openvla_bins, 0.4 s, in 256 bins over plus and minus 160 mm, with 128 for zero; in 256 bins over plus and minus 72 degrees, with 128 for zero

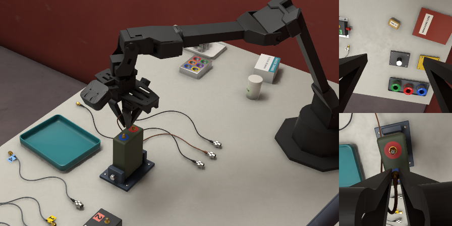R -94 24 1232, -7 80 60, 76 44 -49, 7. L -337 211 708, 0 77 64, -48 56 -68, 66. Camera 1734, 6 -80 -60

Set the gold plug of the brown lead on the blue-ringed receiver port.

123 134 123 128 128 128 0 128 128 128 128 128 128 255
